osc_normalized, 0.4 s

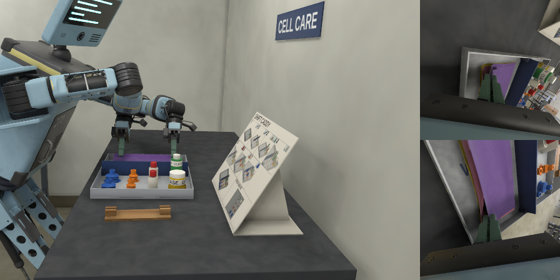R 331 2 47, 2 -57 -82, 5 -82 57, 2. L 540 15 47, 2 -57 -82, 3 -82 57, 3. Base. Camera 573 -1490 462, 7 97 -22, 100 -6 5

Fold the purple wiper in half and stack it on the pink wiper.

[0.003, 0.006, -0.011, -0.012, -0.008, -0.001, 0.94, -0.002, 0.007, -0.014, -0.011, 0.008, 0.000, 0.94, 0.000, 0.000, 0.000]
